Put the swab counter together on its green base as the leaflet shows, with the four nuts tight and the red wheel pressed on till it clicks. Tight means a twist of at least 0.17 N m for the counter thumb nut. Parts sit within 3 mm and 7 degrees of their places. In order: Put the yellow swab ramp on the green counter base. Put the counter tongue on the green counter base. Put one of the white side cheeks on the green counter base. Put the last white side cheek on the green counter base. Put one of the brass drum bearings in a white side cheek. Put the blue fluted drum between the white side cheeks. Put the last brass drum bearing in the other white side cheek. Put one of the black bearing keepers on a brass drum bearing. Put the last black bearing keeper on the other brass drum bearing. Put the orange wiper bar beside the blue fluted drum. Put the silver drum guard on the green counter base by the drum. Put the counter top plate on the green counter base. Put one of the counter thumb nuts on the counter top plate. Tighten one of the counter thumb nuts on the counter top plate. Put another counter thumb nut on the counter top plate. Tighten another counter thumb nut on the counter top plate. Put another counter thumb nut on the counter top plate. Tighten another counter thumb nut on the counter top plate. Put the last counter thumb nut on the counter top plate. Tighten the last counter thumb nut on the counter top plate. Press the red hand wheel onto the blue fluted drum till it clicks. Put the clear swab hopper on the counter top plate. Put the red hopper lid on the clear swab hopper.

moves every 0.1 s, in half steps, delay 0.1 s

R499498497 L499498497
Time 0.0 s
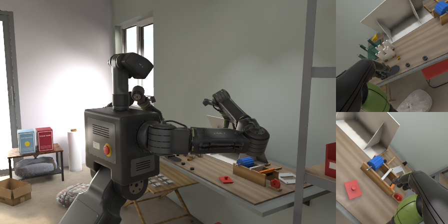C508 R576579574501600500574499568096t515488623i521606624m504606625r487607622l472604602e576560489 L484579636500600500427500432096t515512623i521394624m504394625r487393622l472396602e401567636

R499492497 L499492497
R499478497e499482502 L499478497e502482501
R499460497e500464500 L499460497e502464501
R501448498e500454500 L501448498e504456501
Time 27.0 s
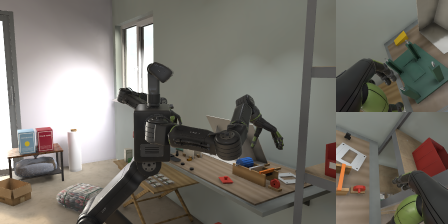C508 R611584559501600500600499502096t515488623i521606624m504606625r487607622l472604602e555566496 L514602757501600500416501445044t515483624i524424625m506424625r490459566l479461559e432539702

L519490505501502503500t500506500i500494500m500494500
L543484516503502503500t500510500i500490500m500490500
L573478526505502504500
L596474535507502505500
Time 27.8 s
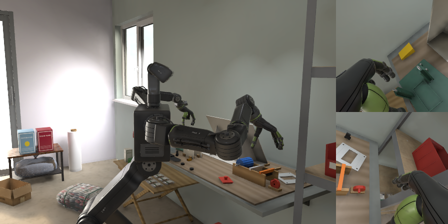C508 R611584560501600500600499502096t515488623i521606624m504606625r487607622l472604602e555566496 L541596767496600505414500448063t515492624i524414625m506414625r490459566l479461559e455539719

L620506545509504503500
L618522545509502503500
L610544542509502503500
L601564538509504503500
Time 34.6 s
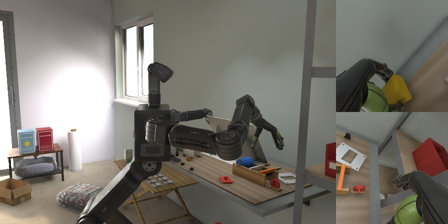C508 R611584559501600500600499502096t515488623i521606624m504606625r487607622l472604602e555566496 L593623781493598519407500463043t516482624i523424625m507424625r490457556l478459551e509578725

L486406493501540498500
L472410488503544499500
L450424480502548501500
L431444473500550500500
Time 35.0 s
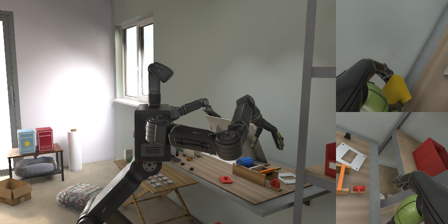C508 R612584559501600500600499502096t515488623i521606624m504606625r487607622l472604602e555566496 L590605780498598521400500492043t516482624i523424625m507424625r490457556l478459551e508572727

L416468468500546500500
L411486464498542499500
L410494461498540499500e401410498
L410496461498538499500e415420488
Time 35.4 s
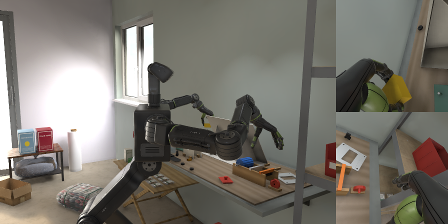C508 R611584560501600500600499502096t515488623i521606624m504606625r487607622l472604602e555566496 L573599773505598521403499526043t516482624i523424625m507424625r490457556l478459551e490562730

L410498461498536499500e428446487
L411500464498536499500
L410502466498540499500
L410504466500542500500
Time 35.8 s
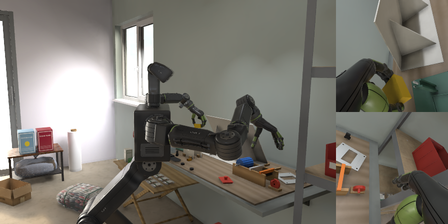C508 R611584559501600500600499502096t515488623i521606624m504606625r487607622l472604602e555566496 L555599766511598518414500551043t516482624i523424625m507424625r490457556l478459551e473548727

L417514466500540500500
L428526470499536502500
L456534482499526502500
L483536494499516502500
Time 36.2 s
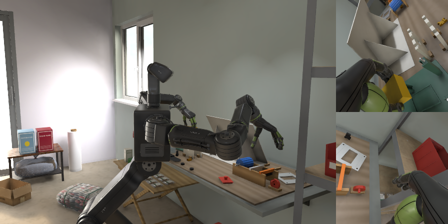C508 R611584559501600500600499502096t515488623i521606624m504606625r487607622l472604602e555566496 L539603759515598515432500573043t516483624i523424625m507424625r490457556l478459551e463546724

L498524499
hold
hold
hold
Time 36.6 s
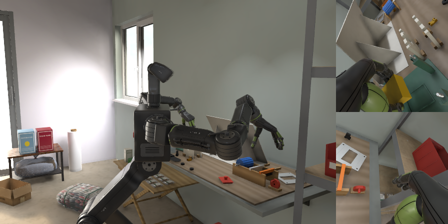C508 R611584560501600500600499502096t515488623i521606624m504606625r487607622l472604602e555566496 L538607759515598514435499576043t516482624i523424625m507424625r490457556l478459551e464548725

L499514497
L501532498499500502500
L502546501
L502552501497498501500
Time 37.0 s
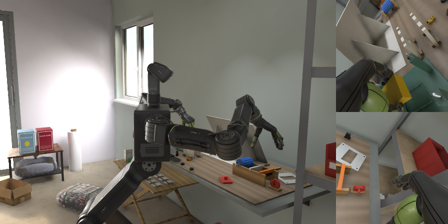C508 R611584559501600500600499502096t515488623i521606624m504606625r487607622l472604602e555566496 L538612759514598513435499576043t516482624i523424625m507424625r490457556l478459551e464549725

L501554498
L501552498
L501550498
L501546498
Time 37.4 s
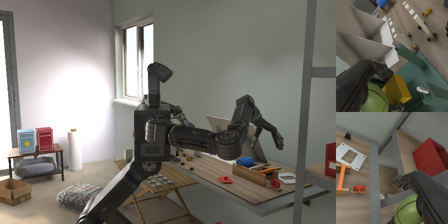C508 R611584559501600500600499502096t515488623i521606624m504606625r487607622l472604602e555566496 L538624759514598512435500576043t516482624i523424625m507424625r490457556l478459551e467552727

L498536499
L499526497
L499512497
L499502497
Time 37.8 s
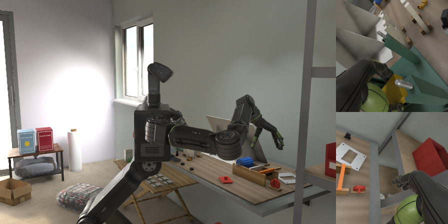C508 R611584559501600500600499502096t515488623i521606624m504606625r487607622l472604602e555566496 L538632759514598512435500576043t516482624i523424625m507424625r490457556l478459551e470554727

Lt503458485i499522495
hold
hold
hold
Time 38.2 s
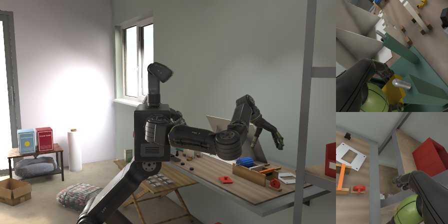C508 R611584559501600500600499502096t515488623i521606624m504606625r487607622l472604602e555566496 L538632759514598513435500576043t515482624i525424625m507424625r490457556l478459551e470555728

hold
L501498498
hold
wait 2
L499498497499498502500t505458484m498522492
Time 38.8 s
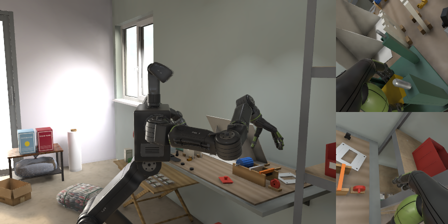C508 R611584559501600500600499502096t515488623i521606624m504606625r487607622l472604602e555566496 L538633759514598513435500576043t515482624i525424625m508424625r490457556l478459551e470555728

L497504497501494503500
L499506497504492501500
L499506497
L499506497
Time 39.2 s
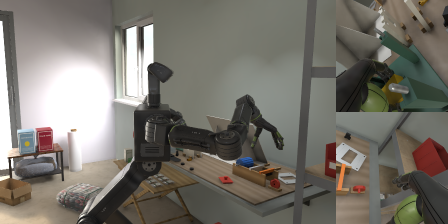C508 R611584559501600500600499502096t515488623i521606624m504606625r487607622l472604602e555566496 L538634759512598514432498573043t515482624i525424625m507424625r490457556l478459551e470554727

L498506499
L498506499
hold
hold
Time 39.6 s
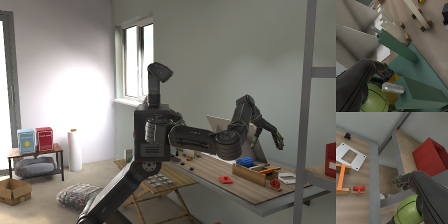C508 R611584559501600500600499502096t515488623i521606624m504606625r487607622l472604602e555566496 L538635759512598514432498573043t514482624i525424625m507424625r490457556l478459551e470555728

Lt506458484
hold
hold
L499498497
hold
hold
Lt507458484i497522494
L499496497
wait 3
Lt506463488i497519496m498519494
Lt502484497i499508499m499508498
Lt500501500i500499500m500499500
Lt500503500i501497500m501497500
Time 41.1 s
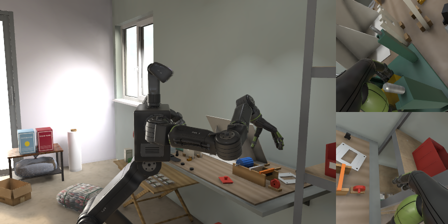C508 R611584559501600500600499502096t515488623i521606624m504606625r487607622l472604602e555566496 L538635759512598514432498573045t515483624i524424626m506423626r490457556l478459551e470555728

Lt501504500i501495500m501496500
Lt501509500i500491500m500491500r500501502l500501502
Lt500507500i499494500m500493500r500502506l500502505
Lt500503500i499498500m499498500r500501505
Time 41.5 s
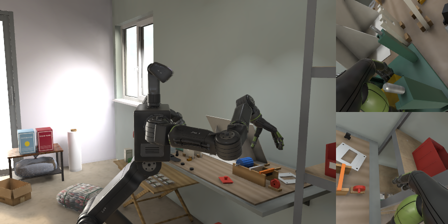C508 R611584559501600500600499502096t515488623i521606624m504606625r487607622l472604602e555566496 L538635759512598514432498573059t516490624i525416626m507416626r490458557l478459552e470554728

Lr500501503
L498488499t500498500r500500502l501500502
L498474499i500501500r500500502
L496452499r500500502l501500502
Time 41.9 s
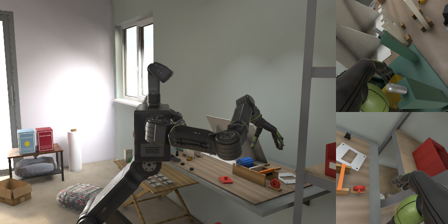C508 R611584559501600500600499502096t515488623i521606624m504606625r487607622l472604602e555566496 L538634760512598514432498573060t515491624i524416626m506416626r490459562l478461557e469554727

L497434497r500500502l500500502
L497422497r500500502
L498420499r500500502
L498434499l500500501
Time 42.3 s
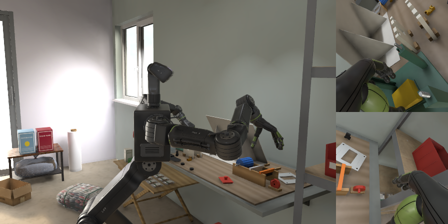C508 R611584559501600500600499502096t515488623i521606624m504606625r487607622l472604602e555566496 L538620759512598515432498573059t516490624i524417626m506416626r490459565l478461559e466551726

L499452497r500501501
L499472497
hold
hold
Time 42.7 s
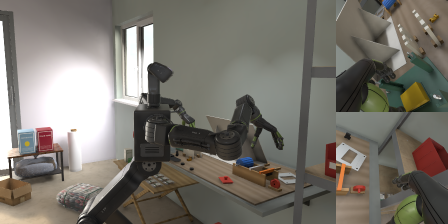C508 R611584559501600500600499502096t515488623i521606624m504606625r487607622l472604602e555566496 L538611759512598514432498573059t516490624i524417626m506416626r490460566l478461560e464549725

hold
L499480497
L499460497500502500500
L498444499
L498436499
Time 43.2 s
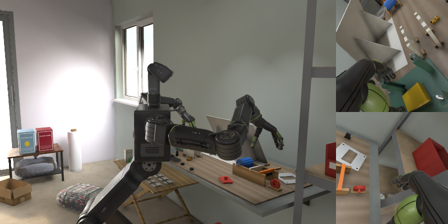C508 R611584560501600500600499502096t515488623i521606624m504606625r487607622l472604602e555566496 L538608759512598514432498573059t516490624i524417626m506416626r490460566l478461560e463548725

L499444497
L499462497e501484496
L499482497e503490499
hold
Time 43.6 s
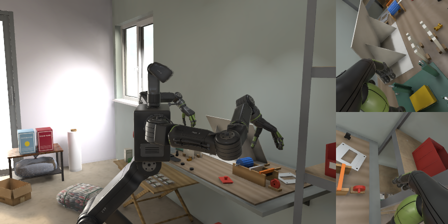C508 R611584559501600500600499502096t515488623i521606624m504606625r487607622l472604602e555566496 L538597759512598514432498573059t516490624i524417626m506416626r490460566l478461560e463546724

hold
hold
B499496504
B497485517
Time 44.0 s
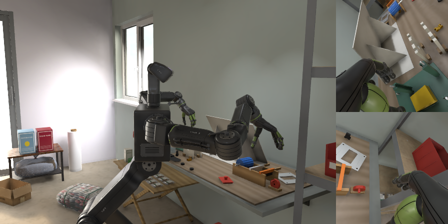C508 R611584559501600500600499502096t515488623i521606624m504606625r487607622l472604602e555566496 L538596759512598514432498573059t516490624i524417626m506416626r490460566l478461560e463545724

L498494495 B495469535
B493455550
B491447559
B491446560
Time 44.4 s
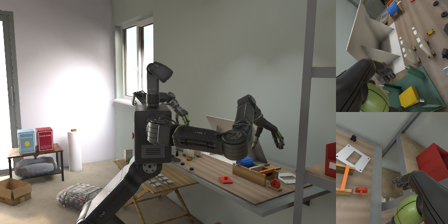C508 R613584561501600500599499511096t515488623i521606624m504606625r487607622l472604602e562567491 L522597753511598515426498567059t516490624i524417626m506416626r490460566l478461560e450545710

B492451555
B494461544
B497477527
hold
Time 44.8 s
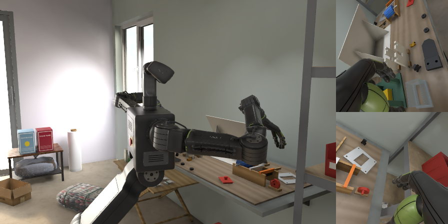C508 R614584560501600501596499527096t515488623i521606624m504606625r487607622l472604602e576566486 L493595735509598517416498554059t516490624i524417626m506416626r490460566l478461560e430545684

hold
hold
hold
hold
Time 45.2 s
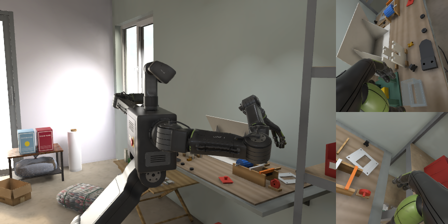C508 R615584563501600500596499529096t515488623i521606624m504606625r487607622l472604602e578566486 L491597736508598516415498553059t516490624i524417626m506416626r490460566l478461560e428545681

hold
hold
hold
hold
